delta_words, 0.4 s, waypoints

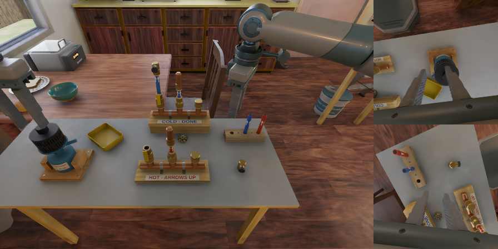R 158 380 473, -1 100 0, -50 -1 -86, 35. L -409 330 358, 0 100 0, -100 0 0, 45. Base. Head 0 43. Camera 588, 0 69 73, 100 0 0

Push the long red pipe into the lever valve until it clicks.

R right 142 down 62 away 66 tipaway 0 L right 0 B500500500
